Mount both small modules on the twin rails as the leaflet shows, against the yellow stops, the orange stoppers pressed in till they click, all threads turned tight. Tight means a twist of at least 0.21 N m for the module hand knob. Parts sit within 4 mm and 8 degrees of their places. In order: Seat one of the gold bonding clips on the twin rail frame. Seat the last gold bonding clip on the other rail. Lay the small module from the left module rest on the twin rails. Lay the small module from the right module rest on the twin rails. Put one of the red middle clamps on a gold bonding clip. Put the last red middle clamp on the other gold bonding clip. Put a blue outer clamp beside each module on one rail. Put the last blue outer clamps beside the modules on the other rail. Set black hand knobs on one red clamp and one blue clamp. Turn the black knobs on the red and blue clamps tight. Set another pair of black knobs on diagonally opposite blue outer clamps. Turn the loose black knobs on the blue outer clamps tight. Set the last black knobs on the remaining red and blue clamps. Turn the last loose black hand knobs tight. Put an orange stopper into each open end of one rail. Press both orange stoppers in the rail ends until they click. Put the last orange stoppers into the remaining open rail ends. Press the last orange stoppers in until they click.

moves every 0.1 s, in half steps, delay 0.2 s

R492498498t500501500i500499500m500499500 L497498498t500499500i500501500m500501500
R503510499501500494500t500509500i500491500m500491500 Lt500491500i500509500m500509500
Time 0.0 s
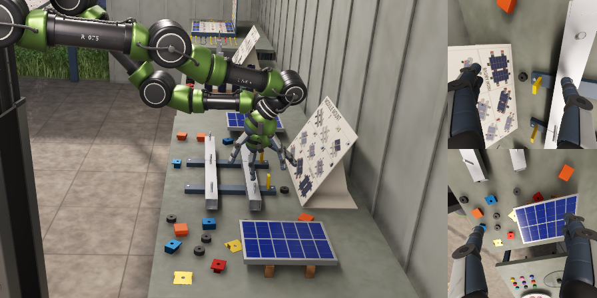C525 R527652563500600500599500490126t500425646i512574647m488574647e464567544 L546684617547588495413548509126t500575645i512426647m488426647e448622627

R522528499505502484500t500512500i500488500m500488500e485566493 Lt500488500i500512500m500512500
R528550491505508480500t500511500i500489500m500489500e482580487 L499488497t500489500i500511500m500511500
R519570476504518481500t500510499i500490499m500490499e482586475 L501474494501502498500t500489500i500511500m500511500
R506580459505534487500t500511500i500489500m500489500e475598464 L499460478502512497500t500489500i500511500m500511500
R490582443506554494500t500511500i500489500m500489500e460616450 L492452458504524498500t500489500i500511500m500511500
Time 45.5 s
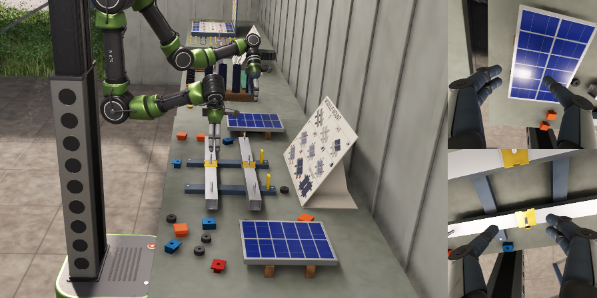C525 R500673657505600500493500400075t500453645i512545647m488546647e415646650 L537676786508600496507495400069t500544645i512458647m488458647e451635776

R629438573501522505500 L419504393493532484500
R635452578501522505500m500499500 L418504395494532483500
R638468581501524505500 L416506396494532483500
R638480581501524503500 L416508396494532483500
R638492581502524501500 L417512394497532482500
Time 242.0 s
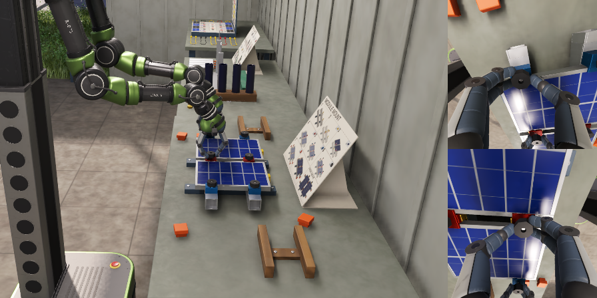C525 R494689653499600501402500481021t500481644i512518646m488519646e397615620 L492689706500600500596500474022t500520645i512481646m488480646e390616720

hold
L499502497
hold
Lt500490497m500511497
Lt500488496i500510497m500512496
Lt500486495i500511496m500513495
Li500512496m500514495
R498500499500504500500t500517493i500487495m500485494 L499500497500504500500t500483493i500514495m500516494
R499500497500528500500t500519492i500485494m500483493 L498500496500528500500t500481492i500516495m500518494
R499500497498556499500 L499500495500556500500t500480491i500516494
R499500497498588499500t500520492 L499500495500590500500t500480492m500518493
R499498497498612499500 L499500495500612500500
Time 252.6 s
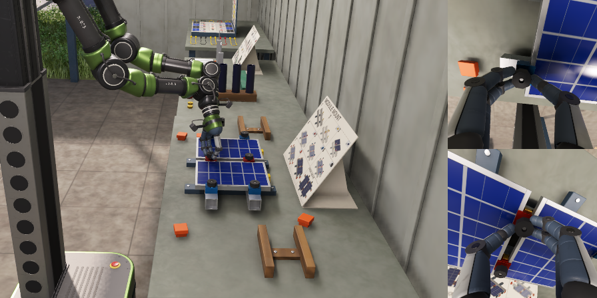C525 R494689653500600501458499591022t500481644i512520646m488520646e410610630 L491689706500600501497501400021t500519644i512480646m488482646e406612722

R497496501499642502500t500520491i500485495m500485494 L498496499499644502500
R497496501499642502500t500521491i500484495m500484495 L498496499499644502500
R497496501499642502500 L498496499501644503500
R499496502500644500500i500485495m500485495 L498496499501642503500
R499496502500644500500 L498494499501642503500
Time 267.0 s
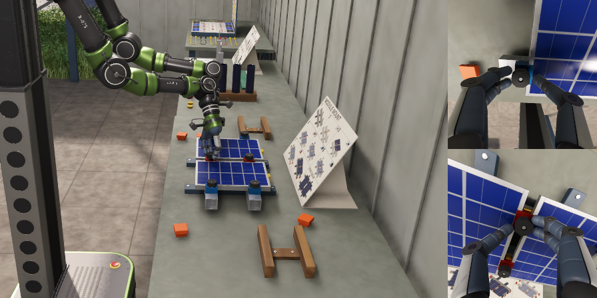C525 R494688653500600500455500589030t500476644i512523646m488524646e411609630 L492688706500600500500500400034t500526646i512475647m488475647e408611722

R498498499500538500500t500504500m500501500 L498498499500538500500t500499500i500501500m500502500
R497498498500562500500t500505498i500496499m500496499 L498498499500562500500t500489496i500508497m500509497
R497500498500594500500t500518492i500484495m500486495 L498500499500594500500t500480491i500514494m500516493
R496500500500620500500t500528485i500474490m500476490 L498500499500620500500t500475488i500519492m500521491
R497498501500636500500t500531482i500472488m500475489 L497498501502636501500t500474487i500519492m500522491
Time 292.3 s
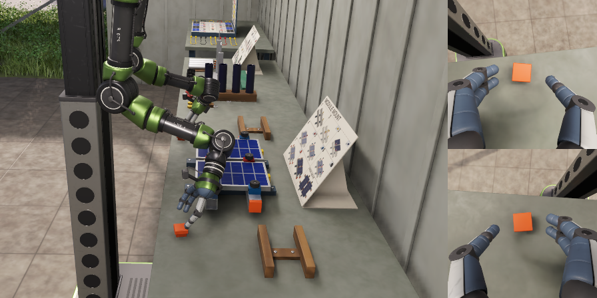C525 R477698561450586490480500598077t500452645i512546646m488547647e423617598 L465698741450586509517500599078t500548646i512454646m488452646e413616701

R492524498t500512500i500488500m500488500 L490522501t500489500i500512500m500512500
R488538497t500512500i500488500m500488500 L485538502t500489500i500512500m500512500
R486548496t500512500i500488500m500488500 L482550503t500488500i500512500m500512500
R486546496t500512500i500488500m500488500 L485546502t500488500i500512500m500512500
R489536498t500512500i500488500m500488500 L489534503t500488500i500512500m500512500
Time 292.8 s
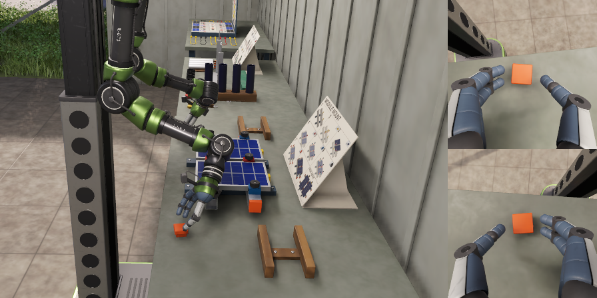C525 R476702560450586490480500598055t500464646i512536647m488536647e423617598 L463702741449586509517500599057t500538646i512464647m488463647e413616700

R494522499t500501500i500499500m500499500 L492520502t500498499i500501500m500501500
Rt500507498i500495499m500495499 Lt500492498i500506499m500506499
Rt500516494i500488496m500488496 Lt500483494i500513496m500512496
Rt500525490i500480494m500480494 Lt500474490i500521493m500520494
Rt500524491i500480494 L498500499m500520494
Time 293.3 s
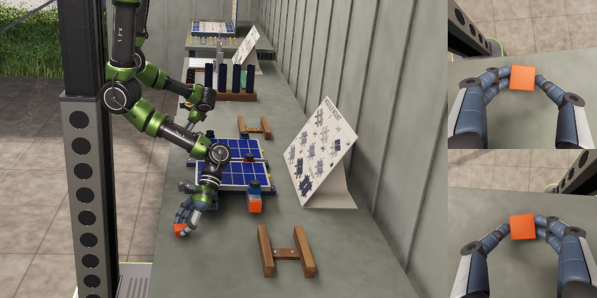C525 R474708560450586490480500598036t500474645i512527646m488527646e425618598 L462708742450586509517500599035t500526645i512474646m488474646e415616700

Ri500479494m500480494 Lt500476491i500521493
hold
hold
R507474500497502498500 L510480506505494496500
R517450499493506491500 L524458514512484491500
R535424496479526476500 L543446530529458475500
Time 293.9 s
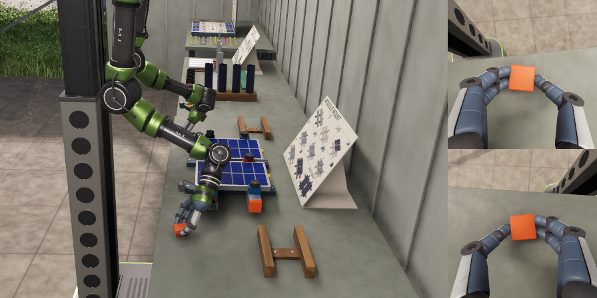C525 R474707560450586490480500598034t500475644i512526646m488526646e425618598 L462707742450586509516499599034t500525644i512474646m488474646e415616700

R549418492467548457500 L557446541542432457500
R556432489459574440500 L563458547549410445500
R558454488461594432500 L563472542545396441500
R555480491471608431500 L560486536536388440500
R554496492485616432500 L560496532524382440500
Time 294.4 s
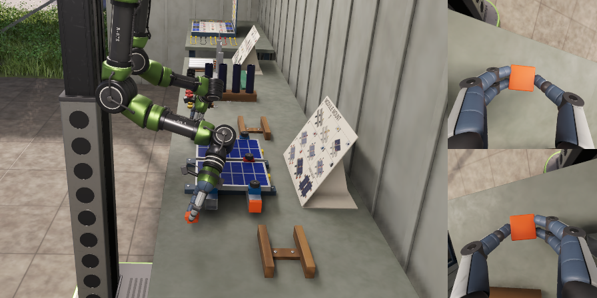C525 R485693559474595485521521595034t500475644i512526646m488526646e422617598 L474698750471595514465476590034t500525644i512474646m488474646e420617701

R548512498498620438500 L558504528513380440500
R544518501511624443500 L556510524503380441500
R542524504524624449500 L552514517491378445500
R539526505535624453500 L551514512480378448500
R534526509545624459500 L547514507468378453500
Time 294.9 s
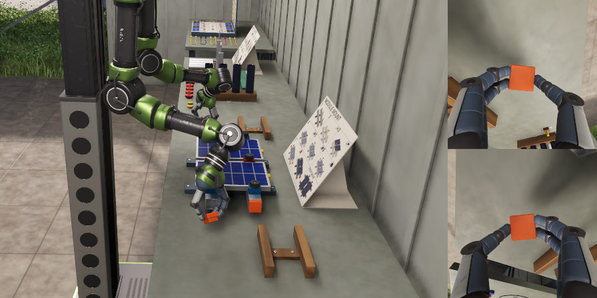C525 R495695558504599490587501549034t500475644i512526646m488526646e428618598 L486699755500599512406496535034t500525644i512474646m488474646e429618703

R532524512556622466500 L546512502459380455500
R531520514564620471500 L542508497449382460500
R527516516571616475500 L537504489441384467500
R524508519577612481500 L531498484432388473500
R516502524583606489500 L525492478423390480500
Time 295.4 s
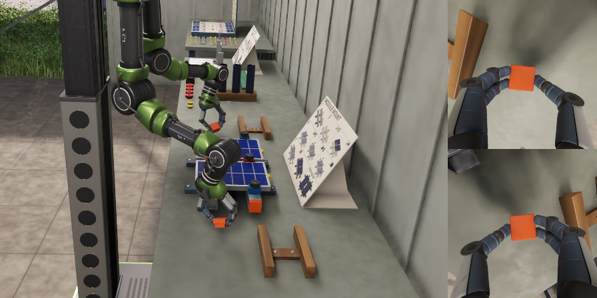C525 R503700561531595510588476458034t500475644i512526646m488526646e434618597 L496702755528596499419523447034t500525644i512474646m488474646e436618707

R508494526590600502500 L519484472417396487500
R500490528596596515500 L515480467409400497500t500478492
R494486529599590529500 L506476462404406508500
R491486530600584539500 L503474460402412520500
R490486529599578552500 L496476456401420536500
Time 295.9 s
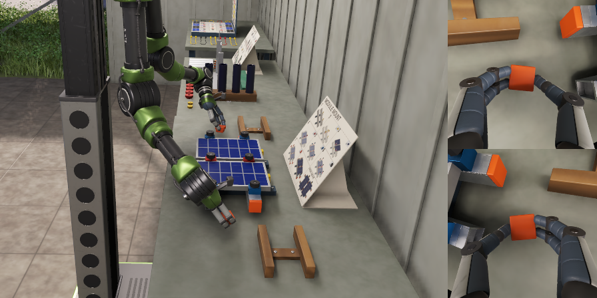C525 R506700567548581534530521407034t500475644i512526646m488526646e439618593 L502700749547585476484481403034t500525644i512474646m488474646e438618713

R489490526596572565500 L492480455400426550500
R487496525590564580500 L487488455404434566500
R486502524583558592500 L485496456409442578500
R484510523574550603500 L480506455418450591500
R480516521565544609500 L476514458424456599500
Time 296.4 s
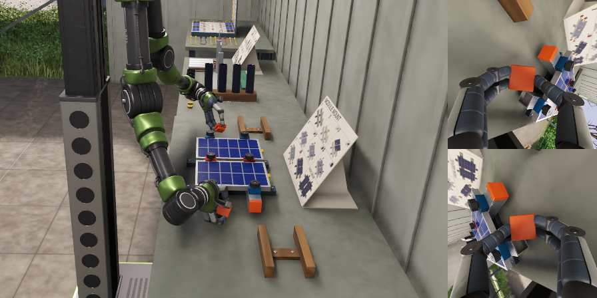C525 R504698574538567563453573451034t500475644i512526646m488526646e442618587 L500696739541571443555431453034t500525644i512474646m488474646e438618715

R477520519557538616500 L469522458434462607500
R472522516547532617500 L466528459442468608500
R473518514534524602500 L467532466457476595500
R476514509524516580500 L470534473469486575500
R483508506512508549500 L479524485484492546500
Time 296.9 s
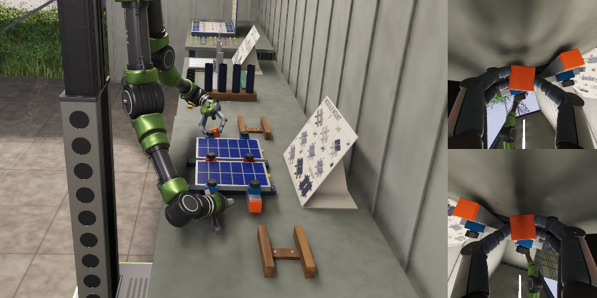C525 R499702578509557581405528491034t500475644i512526646m488526646e443618586 L495699730514558420596473497034t500525644i512474646m488474646e439618715

hold
R495500501502500508500t500522492i500479493
hold
hold
hold
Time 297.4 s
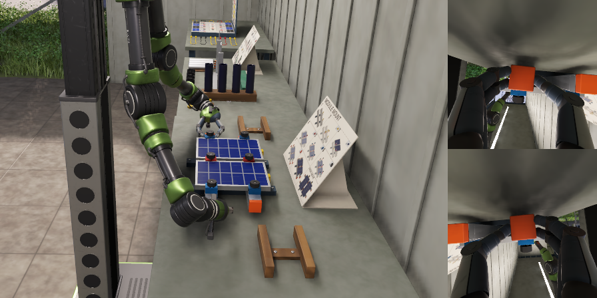C525 R496703579497552586400500497034t500475644i512526646m488526646e444618585 L491703727503552415600500504034t500525644i512474646m488474646e440617718

hold
R498498503 L499498497i500522492m500520493
R498498508 L498498492
R497498512 L497498489
R496498514 L497498486499500502500
R498500515 L498500485
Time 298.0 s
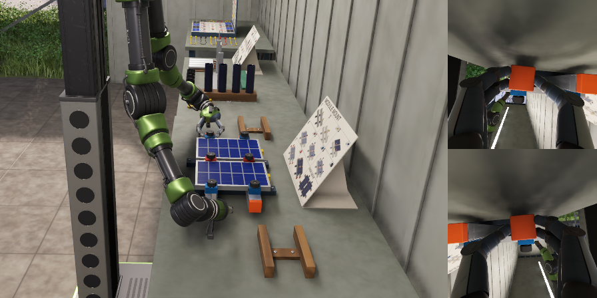C525 R496703580497551586400500497034t500475644i512526646m488526646e444618585 L491703726503552415600500503034t500525644i512475646m488474646e440618716

R499500513 L498500485
R499500513 L498500485
R498498515 L499498486
R496498514 L499498486
R496498514 L498498485
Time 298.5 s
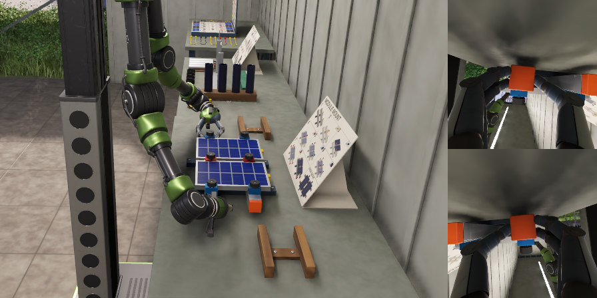C525 R496703583497551586400500497034t500475644i512526646m488526646e443618587 L491703724503552415600501503034t500525644i512475646m488474646e439618715

R497500517 L499500483
L501500487
hold
hold
Rt500517495i500483495m500485496 Lt500484496i500517495m500516496
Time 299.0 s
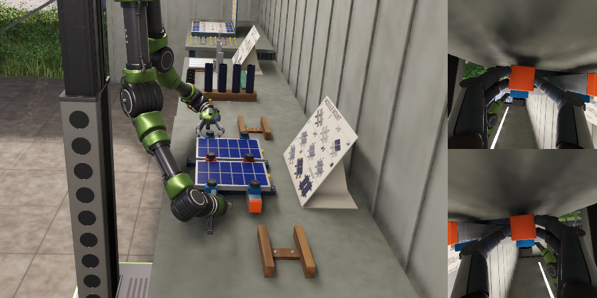C525 R496703585497552586400500497034t500475644i512526646m488526646e441618590 L491703721502552415600501503034t500525644i512474646m488474646e438618712

Rt500506499i500494499m500495499 Lt500494499i500506499m500505499
Rt500499500i500501500m500501500 L499500497t500501500i500499500m500499500
Rt500498500i500502500m500502500 Lt500502500i500498500m500498500
Rt500497500i500503500m500503500 Lt500503500i500497500m500497500
Rt500497500i500504500m500504500 Lt500503500i500497500m500497500
Ri500503500m500503500
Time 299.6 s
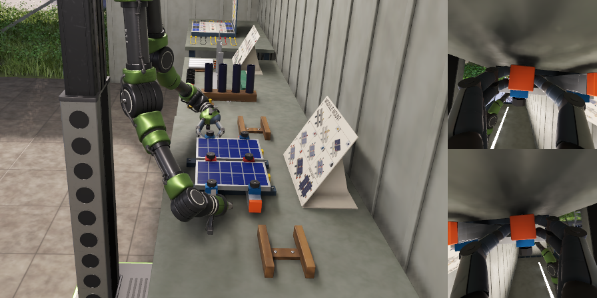C525 R496703585497552586400500497038t500473645i512528646m488528646e441618590 L491703721502552415600501503038t500527645i512472646m488472646e438618712

Rt500497500
Rt500497500 Lt500502500i500499500
Lt500503500i500499500m500499500
R498500499 Li500499500
R499500497t500499501 L498498503i500499500
R500500493t500499501 L498498508
R500498481i500501500 L498498520t500501501
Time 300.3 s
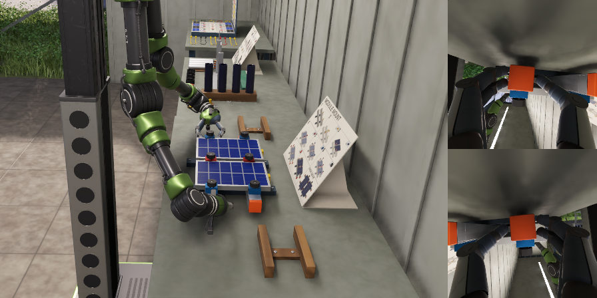C525 R496703586497551586400500497046t500468645i512531646m488531646e441618590 L491703721503552415600501503046t500532645i512469646m488469646e438618712

R500498469 L499500529
R501498463 L500500535
R505500464 L504500533501500498500
R516504477497500501500 L515502521503500499500
R528506489494500499500 L527506509505500499500
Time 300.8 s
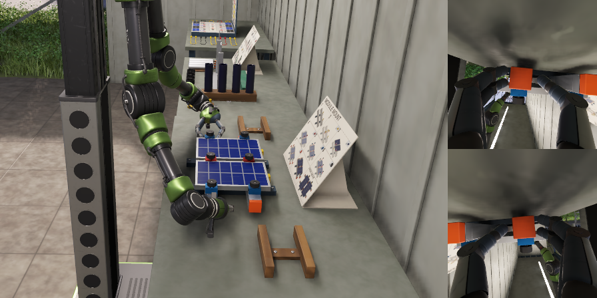C525 R496703581497551586400500497048t500467646i512532646m488531646e443618586 L491703725503552415600501504048t500533646i512469646m488469646e440618715

R536508498491500499500 L537508504507500500500
R538508502491500499500 L538508502507500500500
R528506503 L529506499
R516504505 L516502496503500499500
R505500508 L505500491
